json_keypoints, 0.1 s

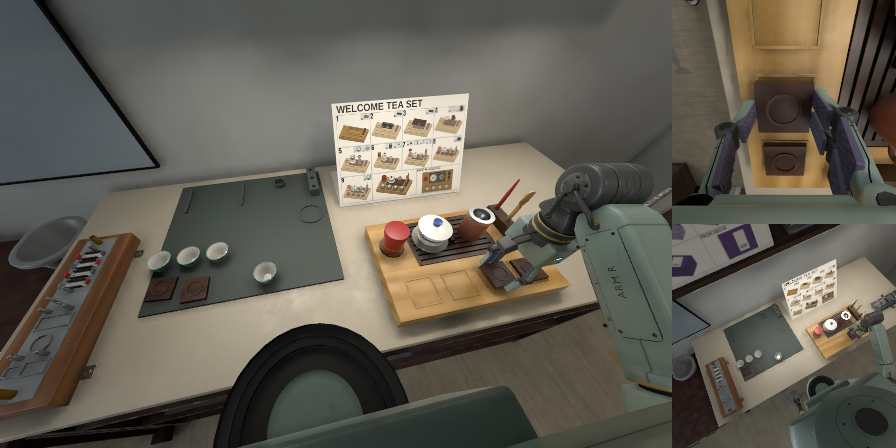R 399 -430 73, 0 0 -100, 100 1 0, 57. Base. Head -11 50. Camera 231 -15 530, 63 -12 -77, -19 -98 0
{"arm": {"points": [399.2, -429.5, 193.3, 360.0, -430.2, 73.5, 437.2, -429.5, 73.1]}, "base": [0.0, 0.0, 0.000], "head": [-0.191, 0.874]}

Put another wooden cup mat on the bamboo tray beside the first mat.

{"arm": {"points": [400.0, -429.5, 191.1, 363.8, -430.1, 71.3, 435.2, -429.4, 71.0]}}
